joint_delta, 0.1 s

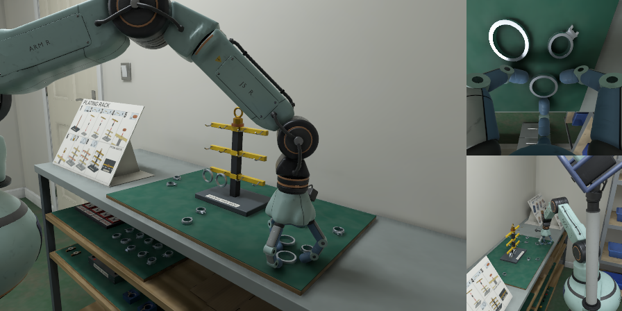R joints 52 55 72 9 48 63, 359 -492 13, 0 0 -100, -50 -87 0, 50, tips 0 -33 134, 29 16 134, -29 16 134. Torso joints 271. Base. Camera -154 -762 356, 75 62 -23, 64 -77 4

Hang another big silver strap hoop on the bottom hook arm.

R499503498497500503501t500500501i501500500m500500501 B500500500
